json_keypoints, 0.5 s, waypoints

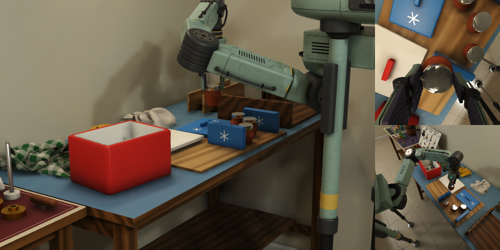R 655 -27 211, 0 0 -100, -82 -57 0, 47. Base. Camera -694 1450 596, 68 -69 -25, -71 -70 -2
{"arm": {"points": [654.8, -26.6, 331.3, 682.6, -8.1, 211.3, 627.6, -45.9, 211.3]}, "base": [0.0, 0.0, 0.000]}

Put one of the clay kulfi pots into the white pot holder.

{"arm": {"points": [661.6, 160.3, 344.6, 675.7, 188.2, 224.7, 647.3, 133.1, 224.6]}, "base": [-0.2, -0.1, 0.000]}
